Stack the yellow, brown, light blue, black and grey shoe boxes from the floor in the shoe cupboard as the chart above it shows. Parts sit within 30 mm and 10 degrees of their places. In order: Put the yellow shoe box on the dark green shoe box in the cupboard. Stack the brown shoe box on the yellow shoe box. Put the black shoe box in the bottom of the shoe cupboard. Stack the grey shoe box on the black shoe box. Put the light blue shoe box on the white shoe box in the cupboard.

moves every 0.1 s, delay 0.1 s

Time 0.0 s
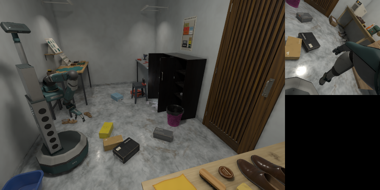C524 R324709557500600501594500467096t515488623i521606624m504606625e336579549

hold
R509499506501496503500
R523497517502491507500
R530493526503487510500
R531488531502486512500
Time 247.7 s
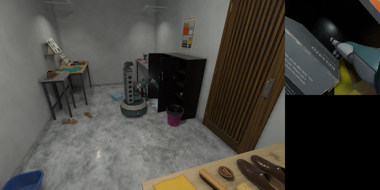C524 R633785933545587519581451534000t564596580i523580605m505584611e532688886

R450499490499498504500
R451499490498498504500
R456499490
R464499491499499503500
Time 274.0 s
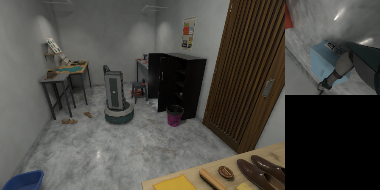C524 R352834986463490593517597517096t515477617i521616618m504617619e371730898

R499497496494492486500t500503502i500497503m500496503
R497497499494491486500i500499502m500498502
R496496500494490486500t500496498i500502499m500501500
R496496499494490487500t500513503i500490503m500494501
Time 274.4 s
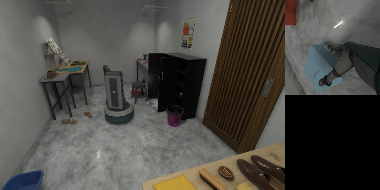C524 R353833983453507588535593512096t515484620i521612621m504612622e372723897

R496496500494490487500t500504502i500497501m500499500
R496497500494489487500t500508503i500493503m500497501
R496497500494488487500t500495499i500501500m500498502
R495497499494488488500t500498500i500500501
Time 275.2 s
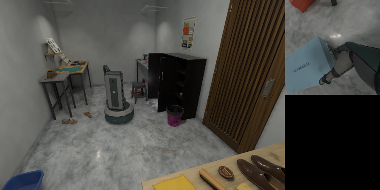C524 R348831982436543564564576513096t515488623i521606624m504606625e372715895

R497497501495490492500t500507502i500494502m500496501
R497498500496493495500t500497500i500502500m500499501
R498499500498496497500
R499500500499498498500m500501500
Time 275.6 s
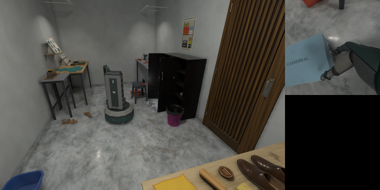C524 R347831982433554551570569518090t515496625i521600626m504602626e372714895

R500500500499499499500
hold
hold
hold
R498509503
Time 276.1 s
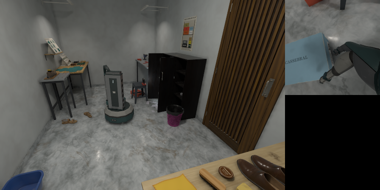C524 R347831981433556549571569518096t515491624i521601626m504603626e372714895

R496519505500499500500
R495524505499499500500
R496523505
R499522502
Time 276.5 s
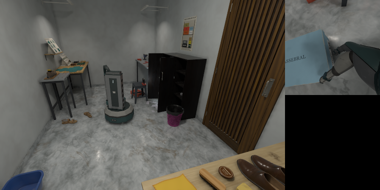C524 R345837983433556548571568518096t515491624i521601626m504603626e371720896

R503520498500500500500
R505517495
R507516494
R507511495t493510503
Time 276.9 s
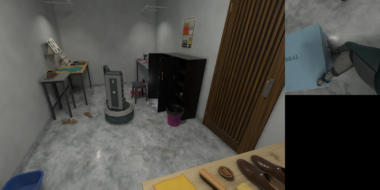C524 R345845983433556548570569518096t521482621i521601626m504603626e371727897

R506508497499500499500t489514505
Rt488518506
Rt487520506
Rt485522506
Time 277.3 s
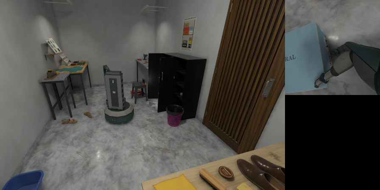C524 R345846982433555549570569517096t525479620i521601626m504603626e371728897

Rt484524506
Rt482525506
R509509498t481526505
R510510498t479527505
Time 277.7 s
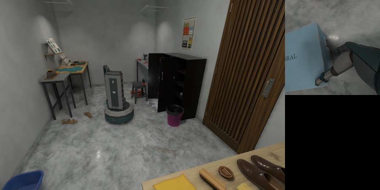C524 R344846982433555550570570518096t524483621i521601626m504603626e370727897

R510511498498499498500t478528504
R509511498t476529504
R509510497t475531504
R510511497t475533503
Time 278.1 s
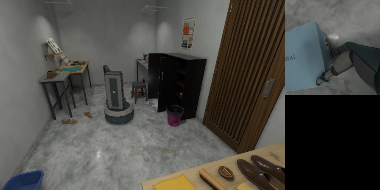C524 R343845981433554550569570517096t522483622i521602626m504603626e369727897

R512512497498499497500t477534503
R512513496t480531503m500501499
R511513495498497497500t482533503
R511512495498496496500t482531503i501505498m500503499
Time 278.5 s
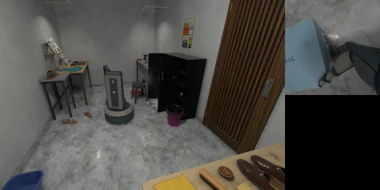C524 R341845980432554550568571517096t515483621i521602626m504603626e368726897

R511511497498494495500t483533503m500503500
R510511498499493494500t483531502i500507497m500505499
R509512498499492494500t484529502
R509512498499492494500t485528501i500510496m500505498
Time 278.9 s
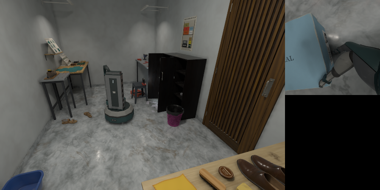C524 R339845979431556546569569520096t514483621i521603625m504607625e368726896

R508513499499491494500t485523501i500509496m500504498
R508514500499491493500t485523501i500506497m500503498
R508515501499491493500t484515499i500508495m500505497
R509515502500490493500t486518501i500502499m500499501
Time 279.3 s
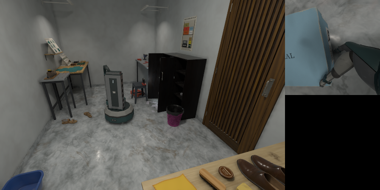C524 R336844979430560538571565529096t511485621i521609623m504613622e366726896

R510515503500490493500t489509498i500507495m500506496
R510513504500491493500t493505498i501507494
R511512503500494495500t498504498i501509493
Rt497505498i501505496
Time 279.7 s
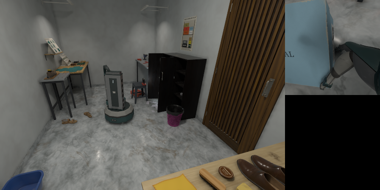C524 R334846979430564530571560537096t510479618i521614619m504618619e366728896

Rt498505498i500502499
R512508502499499498500t499503499
R512509502t499502498
Rt496501498
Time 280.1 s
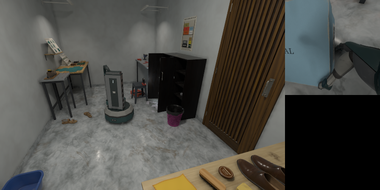C524 R334847979430565529571559539096t516479616i521619616m504619618e366728896

Rt496500498
Rt497499498
Rt497498497i500501500m500501499
R511509503504500500500t497494493i500504496m500505496
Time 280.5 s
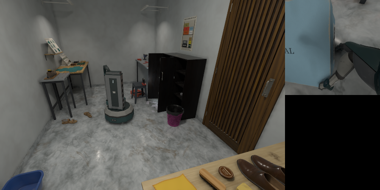C524 R334847979430565529571559539096t514478615i521619616m504619618e366729896

R508509506511501503500t499496494i500502498m500502498
R507510506516502505500t501494490i500506495m500506495
R506511506518502505500t503495490
R507512506517502506500t504494490i500504497
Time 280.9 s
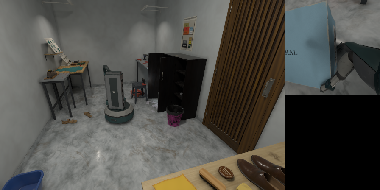C524 R334846982427557538569557545096t508476614i521623613m504623614e366730897

R507514504516504507500t511495492
R507515503517505509500t509496492
R508515505517505510500t514493492
R508513506516505510500t511497492
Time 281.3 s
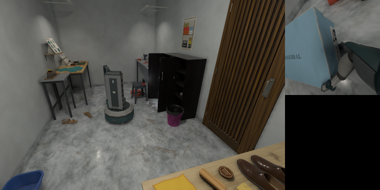C524 R332845983424538553564555553096t510474614i521627610m504627611e365735897

R507510506516505511500t507506499
R506508505516504512500t501508501
R505508505515504512500t499505499i500501499m500501499
R504506505510504511500t494505499
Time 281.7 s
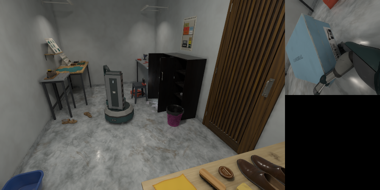C524 R332845985423512563558554560096t525466607i521627610m504627611e365747896

R505503505503504509500t492503498i500502498m500502498
R505500506499503507500t490503498
R505498506498503507500t493501497
R505497506497504508500t492500497
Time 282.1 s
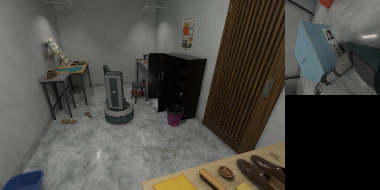C524 R331844987426497567552560561096t521468609i521629608m504629609e365752896

R507496507496504508500t494498496
R507495507496505508500t495497495i500499501
R507495506496505509500t498496495
R507494506496505509500t501495495i502498502
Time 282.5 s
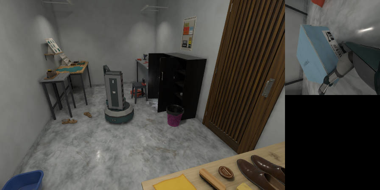C524 R332842989430492571547570554096t512470609i519630607m505629609e365750896

R506493506495505509500t503493494i503499501m499499501
R506493505495505509500t504498500i502497502
R507494505495505510500t504501502i501496503
R508495505493506511500m500499501
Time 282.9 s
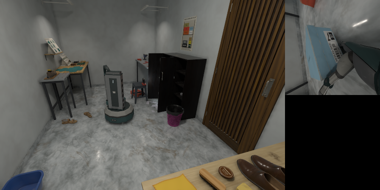C524 R335840991437488577540580545096t512466607i520630607m504628610e365747897

R508493506492507512500t501502502m500499500
R509494506492508513500i501497502
R509495505493508513500t500501502m500499501
R509494505493508512500m500499501
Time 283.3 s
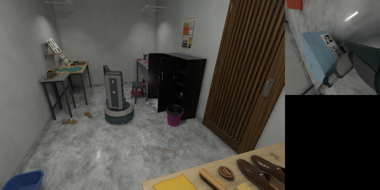C524 R338837994448486584528591532096t515468610i520628609m504627610e366743897

R508495505494507510500t500501501i501497502
R506496504496505507500t501502501i501496503m500498501
R504497502497503505500t500503502i501495503
R503498501498502503500t500504502i501495503m500498501
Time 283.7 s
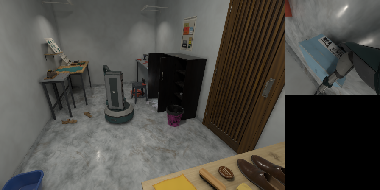C524 R341836996459486590516596522096t515470611i520627609m504626611e367740897

R502499501t500504502i501495503m500498501
Rt500504502i501495503m500498501
Rt500503502m500498501
Rt500503502i500495503
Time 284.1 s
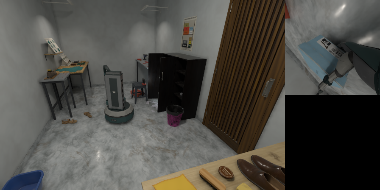C524 R342835996461487591513597520096t515475614i520624611m504623613e367739897

Rt500503502i500495503m500498501
Rt500504502i500494503m500498501
R501499501500500500500t500505503i501494504m500498502
Rt500505503i501493504m500498502
Rt500505503i501493504m500497502
Rt500506503i500492504m500496502
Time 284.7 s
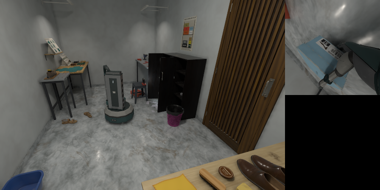C524 R342835996461487591513597519096t515483619i521619615m504620615e367739897

Rt500508502i500490504m500495502
Rt500509502i500489505m500495503
Rt501509502i500489505m500495503
Rt500509502i500490505m500495503
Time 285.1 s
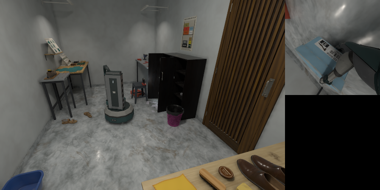C524 R342835996461487591513597519096t515490622i521614617m504615618e367739897

Rt499483494i501505499m500504500
R499500498500500501500t498478491i501508497
R499499494498501503500t498478491i501508497
R497496489497501503500t500495497i500502499
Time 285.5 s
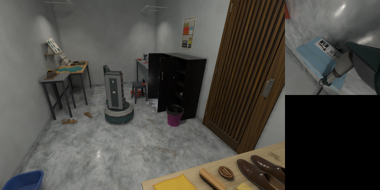C524 R342835996461487591513597519096t515480619i521618617m504616619e367739897

R493490483495500502500t501502501
R489485477493498500500t501504502i500498501
R486479473492497498500
R485477471491496498500i500497502
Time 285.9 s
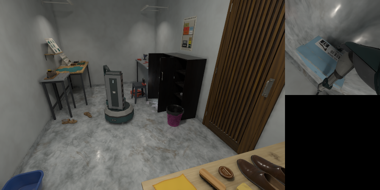C524 R339832989462493592510599512096t515475616i521621616m504619618e365729896

R482475473490496497500i500496501
R482473481488496496500i500498501m500497501
R484469500486498495500m500499500
R487465518484499494500
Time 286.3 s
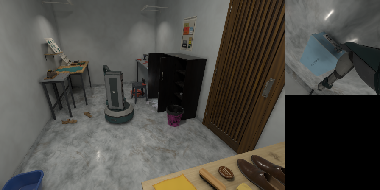C524 R332822978457508590514599498096t515477617i521617617m504617619e362711891

R488465527483500494500
R489467530483500494500m500501500
R489471533483500493500
R490475533484500494500
